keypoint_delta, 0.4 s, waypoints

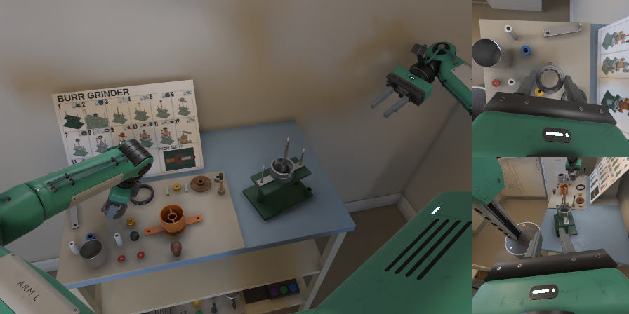R 415 537 728, -75 48 -46, -52 -1 85, 36. L -326 761 552, -45 89 -2, -5 -1 100, 59. Base. Camera 841, 2 71 70, 100 -3 0

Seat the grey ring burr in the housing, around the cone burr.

R501501500 L625436509525500522480499547 B500500500
